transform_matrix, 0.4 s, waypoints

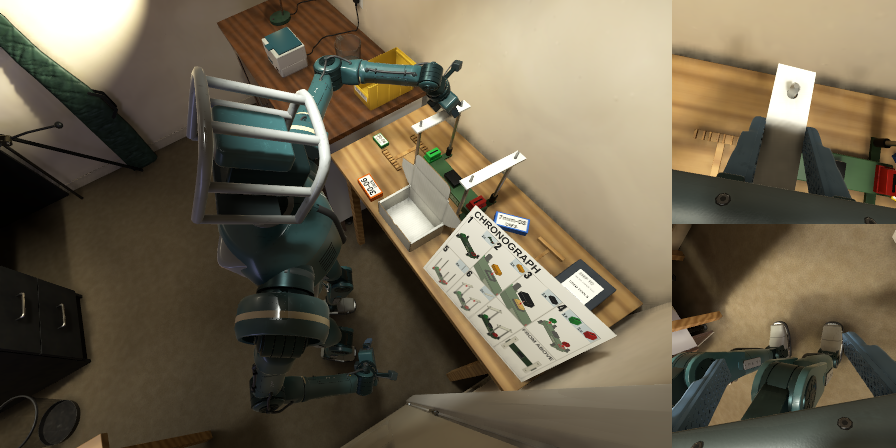R 203 -210 625, 12 43 -90, 12 -90 -41, 104. L 513 511 1082, 46 24 -85, 47 -88 0, 35. Base. Camera 238 -337 1896, -12 47 -87, 99 1 -13
right matrix: 0.985 0.124 0.118 0.203 0.063 -0.902 0.427 -0.210 0.159 -0.413 -0.896 0.625; gripper: 0.104
left matrix: 0.753 0.467 0.464 0.513 0.398 -0.884 0.244 0.511 0.524 0.001 -0.852 1.082; gripper: 0.035
base: 0.000 0.000 0.000

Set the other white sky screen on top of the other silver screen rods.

right matrix: 0.985 0.124 0.118 0.203 0.063 -0.902 0.427 -0.210 0.159 -0.414 -0.896 0.625
left matrix: 0.753 0.467 0.464 0.513 0.398 -0.884 0.244 0.511 0.524 0.001 -0.852 1.079; gripper: 0.000
